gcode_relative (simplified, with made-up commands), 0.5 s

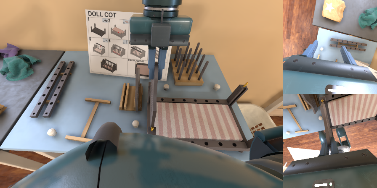R 324 -98 284, -24 6 -97, -25 -97 0, 8. L 412 339 301, 10 36 -93, 97 -25 1, 75. Base. Head -12 52. Camera 103 -16 503, 60 -13 -79, -21 -98 0

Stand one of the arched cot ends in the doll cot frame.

T1 G91 G1 X0.0 Y-0.1 Z-34.1 A0.0 B0.0 C0.0 S0.4
